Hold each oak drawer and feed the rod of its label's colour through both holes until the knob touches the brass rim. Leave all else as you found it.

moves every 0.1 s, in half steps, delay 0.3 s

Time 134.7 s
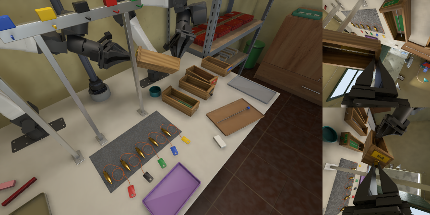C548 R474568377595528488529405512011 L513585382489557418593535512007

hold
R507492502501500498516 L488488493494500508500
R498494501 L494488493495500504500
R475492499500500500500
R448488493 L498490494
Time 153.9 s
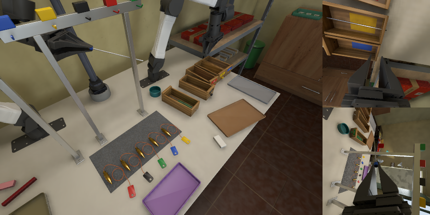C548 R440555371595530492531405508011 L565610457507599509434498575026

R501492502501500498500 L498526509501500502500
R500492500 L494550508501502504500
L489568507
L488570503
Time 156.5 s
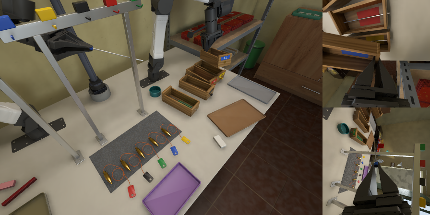C548 R440555371595530492531405508011 L559602441520596483477522595007

L446478403468560476500
L446480403468562476500
L447480407468560474500
L445480407466560474500
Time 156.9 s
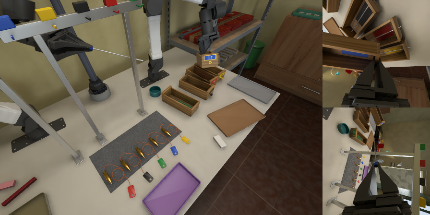C548 R440555371595530492531405508011 L551600426522589461515537592007

L443478406466560476500
L441478406466560476500
L440480409466558476500
L441482413466558476500
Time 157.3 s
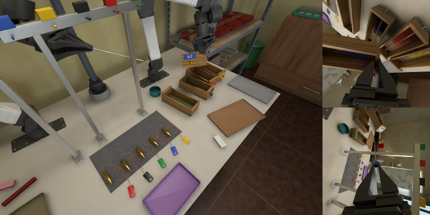C548 R440555371595530492531405508011 L542597410516577438555545570007

L442482417467554478500
L444482426470550481500
L445482434473542485500
L442480448477532492500
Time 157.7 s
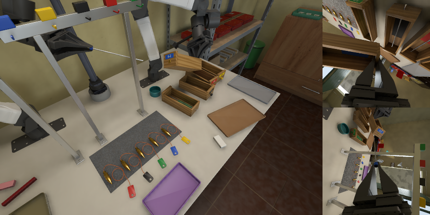C548 R440555371595530492531405508011 L535596398505566425578544544007

L439480461483520498500
L451482474488512503500
hold
hold
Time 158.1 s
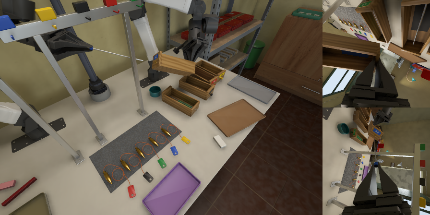C548 R440555371595530492531405508011 L527594388492557418590539518007

hold
L485490490492502502500
L482488486
L475484486494502502500
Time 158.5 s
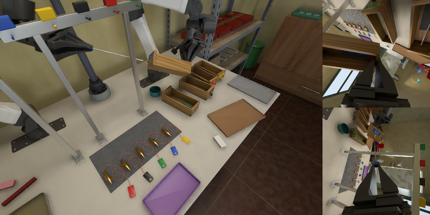C548 R440555371595530492531405508011 L524593387490557418591538516007

L472482487495500505500
L468484488
L470486490
L475488492
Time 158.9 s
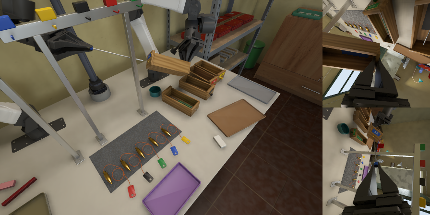C548 R440555371595530492531405508011 L523593386490557418592537515007

hold
hold
hold
L486494494495500505500
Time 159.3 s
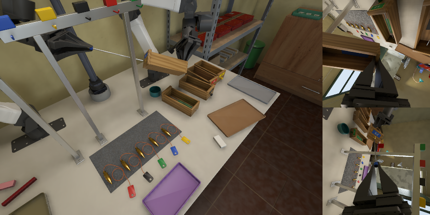C548 R440555371595530492531405508011 L520591386490557418592537515007

L484496494497500503500
L482494495
L482492495
L487486491497498503500
L491484490496498501500
L490492492497500503500
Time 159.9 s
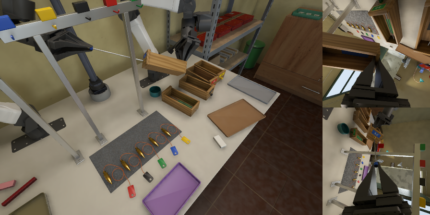C548 R440555371595530492531405508011 L519591385490557418592537514007

L488500495497500505500
L487498499498498507500
L490496503
L491492505
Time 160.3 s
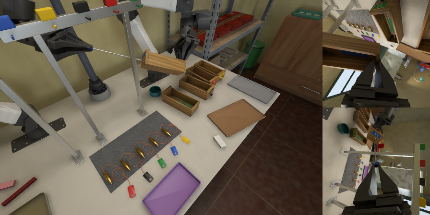C548 R440555371595530492531405508011 L518590385491556418592536514007

L490490503
R500492500503502497500 L484490496
L481492491497500505500
R501492498 L481492491
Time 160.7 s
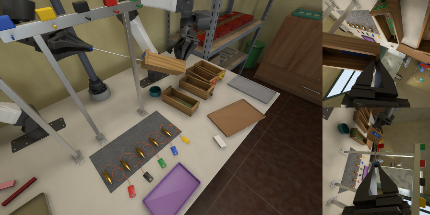C548 R440555372595530492531405508011 L518591385491556418592536515007

hold
hold
L491498496
R502494501
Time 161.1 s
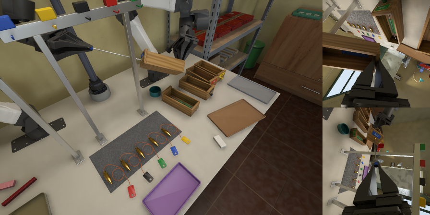C548 R440555371595530491531405508011 L517590385491557418592537515007

R517504502502500499500 L491496496495500505500
R534516503500500500500 L493492496
R563530510
R585538514499502498500
R600536518501502498500
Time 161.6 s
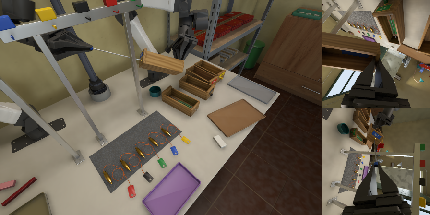C548 R441555371595530491531405508011 L516590385491556418592537515007

R605528521501500496500
R607526520
R607526520
R590518517
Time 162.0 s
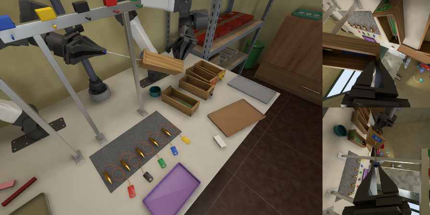C548 R452560373595530491531405508011 L516590385491556418592537515007

R566508513
R539498508
hold
hold
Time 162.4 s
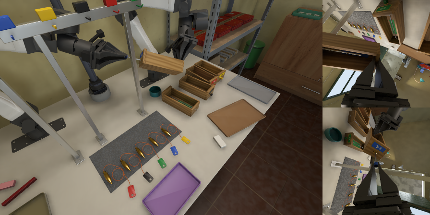C548 R469566376595530491531405509011 L516590385491556418592537515007

hold
R504490501 L483492492494502508500
R502492499501502498500 L474492489492502508500
L470492490494502508500
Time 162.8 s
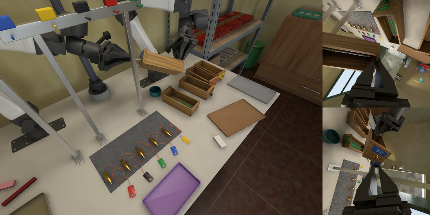C548 R472568377595530491531405508011 L516590385491556418592537515007

R502494499 L469492492496500507500
L476490494
L480490495
L483490492496502507500
L484490488492502510500
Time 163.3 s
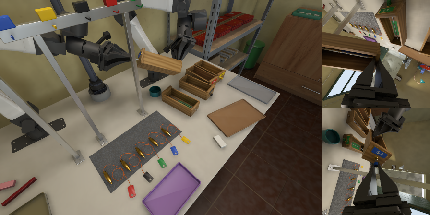C548 R472568377595530491531405508011 L513590384490556418591538514007

L483490490
L482490495492498510500
L485486498494498508500
L485482500495496505500
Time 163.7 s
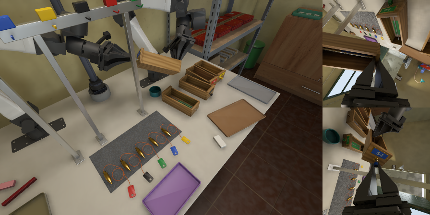C548 R472568377595530491531405508011 L513589384490556418592537514007

L484478494493502506500
L480478487492504508500
L475482486491504513500
L470488488492504517500
L467490493494502516500
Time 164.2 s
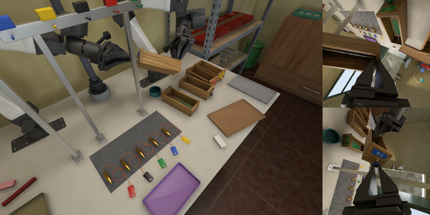C548 R472568377595530491531405508011 L513589384491556418592537515007

L468490496495502514500
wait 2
L475490492
L480492489493504512500
L480492487493506512500
L476494488
L477494492494502514500
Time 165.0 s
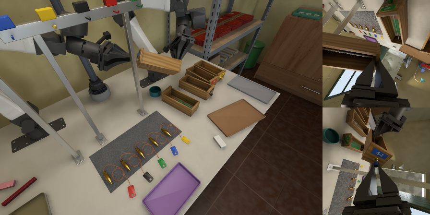C548 R472568377595530490531405508011 L513589384490556418592537514007

L477494498495498512500
L477490498496500509500
L478484496496500507500
L479480491491504507500
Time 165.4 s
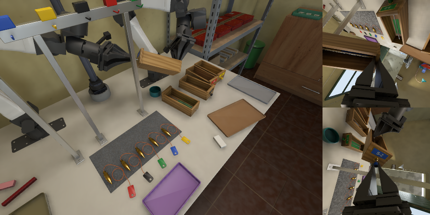C548 R472568377595530490531405509011 L514589383490556418592537513007

L479480485490506509500
L473484487489504513500
L467488493490502517500
L467486494492500515500
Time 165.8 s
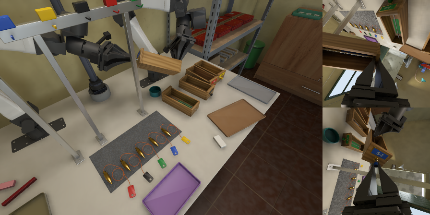C548 R472568377595530490531405509011 L514589383490556418592536514007

L470482496493500512500
hold
L470482496493500512500
hold
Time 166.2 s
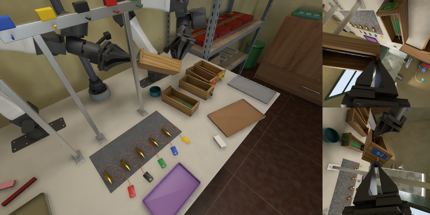C548 R472568377595530490531405509011 L514589383491556417592536514007

hold
L483492490493504512500
L490498488491506511500
L488498487
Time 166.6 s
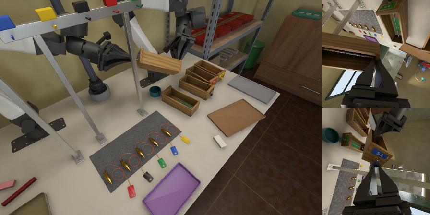C548 R472568377595530490531405509011 L514589383491556417592535514007

L482494486492506510500
L480490489
L480488489
L481490491493502512500
